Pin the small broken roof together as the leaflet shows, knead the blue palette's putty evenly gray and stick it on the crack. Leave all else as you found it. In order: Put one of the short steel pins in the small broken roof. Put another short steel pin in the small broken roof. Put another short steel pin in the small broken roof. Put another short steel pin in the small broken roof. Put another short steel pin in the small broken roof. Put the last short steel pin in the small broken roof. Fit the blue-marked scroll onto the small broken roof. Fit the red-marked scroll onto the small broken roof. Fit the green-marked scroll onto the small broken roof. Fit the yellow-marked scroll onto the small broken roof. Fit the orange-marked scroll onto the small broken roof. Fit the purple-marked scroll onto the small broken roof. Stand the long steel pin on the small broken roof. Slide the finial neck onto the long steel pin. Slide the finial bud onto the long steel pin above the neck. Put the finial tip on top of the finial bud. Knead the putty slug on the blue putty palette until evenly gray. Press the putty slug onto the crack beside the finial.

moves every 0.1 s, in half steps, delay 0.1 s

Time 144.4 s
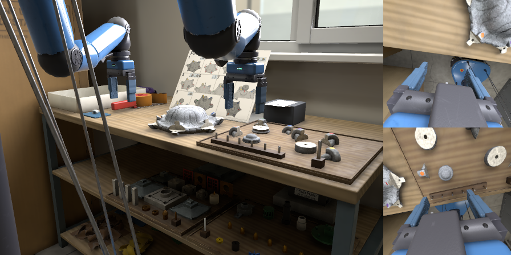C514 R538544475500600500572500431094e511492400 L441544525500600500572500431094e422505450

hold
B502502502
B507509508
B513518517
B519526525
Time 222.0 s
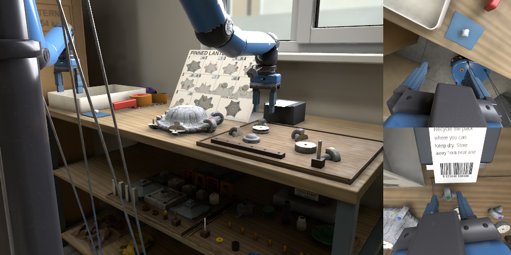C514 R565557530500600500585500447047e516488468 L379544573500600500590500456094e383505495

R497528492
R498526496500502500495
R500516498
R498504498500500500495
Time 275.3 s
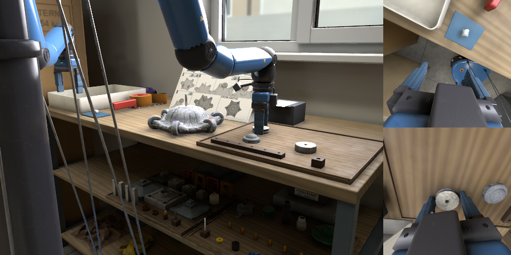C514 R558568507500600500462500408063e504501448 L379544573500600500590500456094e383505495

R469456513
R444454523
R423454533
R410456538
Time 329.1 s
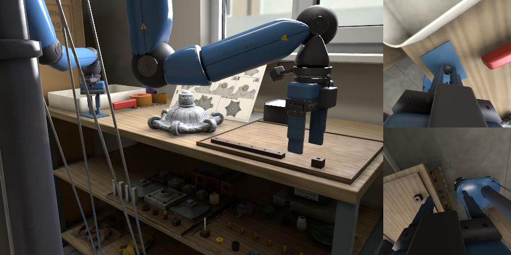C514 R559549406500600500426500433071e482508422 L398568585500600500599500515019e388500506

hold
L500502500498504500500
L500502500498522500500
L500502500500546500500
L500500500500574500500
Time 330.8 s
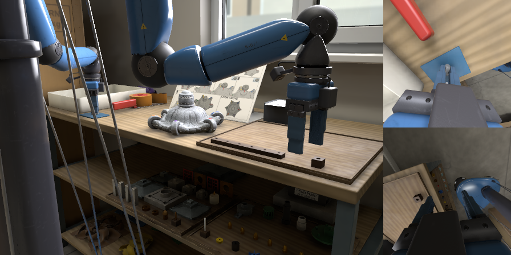C514 R559549406500600500426500433071e482508422 L398568585500600500515500401012e388501506

L500500500
L500484500
L502468496
L521462484500496496500
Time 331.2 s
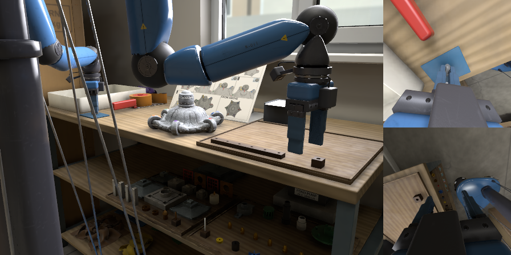C514 R559549406500600500426500433071e482508422 L398566585500600500514500401011e388501506

L545464468503492492500
L568474452505488490500
L583482443505484488500
L590484440505484486500
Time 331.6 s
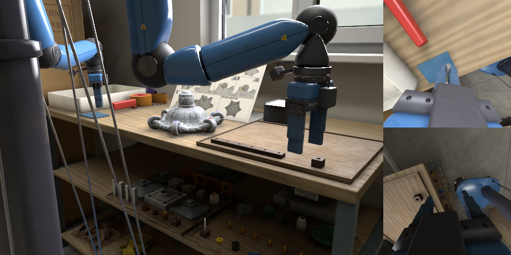C514 R559549406500600500426500433071e482508422 L407559579505600503520502402010e389503499

L590484438505484486500
L590486438505484486500
L590486438505484486500
L590486438505484486500
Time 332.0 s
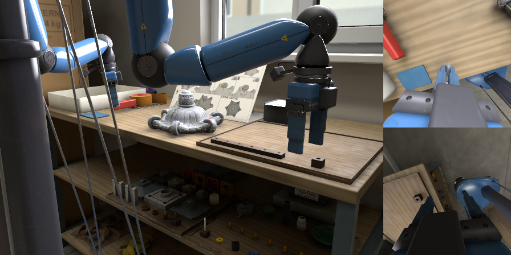C514 R559549406500600500426500433071e482508422 L430555563514599509534504406010e390507483

L590484438507484487500
L590484440507484487500
L590484440505484484500
L590486440505484484500
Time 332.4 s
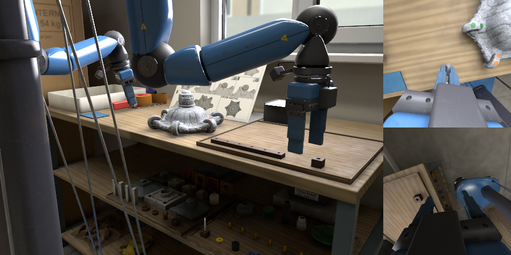C514 R559549406500600500426500433071e482508422 L447552551521596516545505411010e389508477

L590484440505484486500
L590484440505484486500
L590484440505484486500
L585486441505484486500
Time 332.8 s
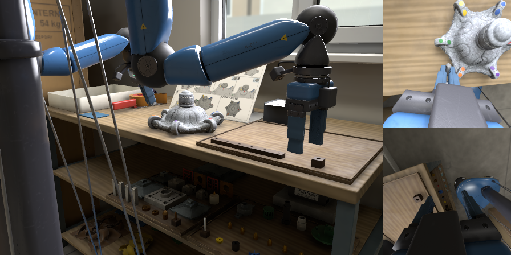C514 R559549406500600500426500433071e482508422 L467549537529593523556503417009e389508474

L577490449505486486500
L553500465503492490500
L530510481501496494500
L513510491
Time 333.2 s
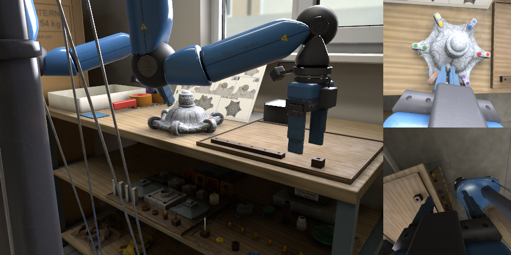C514 R559549406500600500426500433071e482508422 L484547525534589530565501424009e392508474

hold
hold
hold
hold
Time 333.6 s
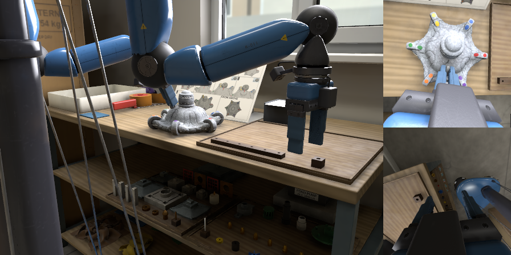C514 R559549406500600500426500433071e482508422 L485548524535589530565500424009e392508474

L504508504
L505518507
L508518505
L508514505
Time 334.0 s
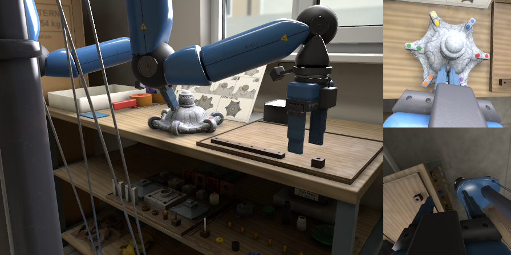C514 R559549406500600500426500433071e482508422 L486551525535589530565500424009e393507474

L506514505
L506516505
L506516505
hold
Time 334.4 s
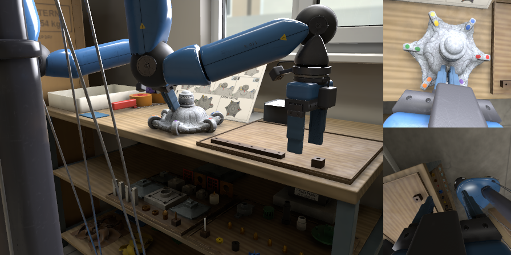C514 R559549406500600500426501432071e482508422 L487552526535589530565500424009e394507475

hold
hold
hold
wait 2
L502512504
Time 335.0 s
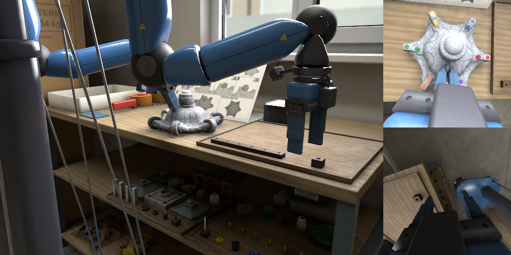C514 R559549406500600500426500433071e482508422 L487552526535589530565500424009e394507475

L500506502
L498500500500500500514
hold
hold
hold
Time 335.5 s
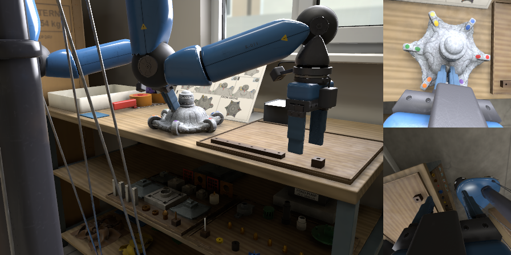C514 R559549406500600500426500433071e482508422 L487552526535589530565500424010e393508475

hold
L500498500
L500496500
L496490498
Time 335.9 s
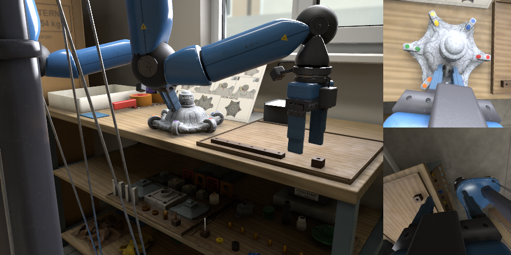C514 R559549406500600500426500433071e482508422 L486552526535589530565500424023e393507475

L493484493
L491480491
L491478491
L494486495
